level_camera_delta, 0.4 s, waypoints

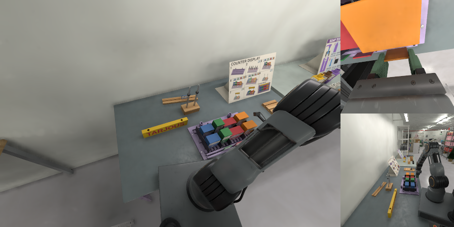R 490 635 318, -2 100 8, 94 0 33, 50. Base. Camera 709, 0 79 61, 100 0 0

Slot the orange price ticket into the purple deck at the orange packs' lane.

R500504500500500500495 B501500500
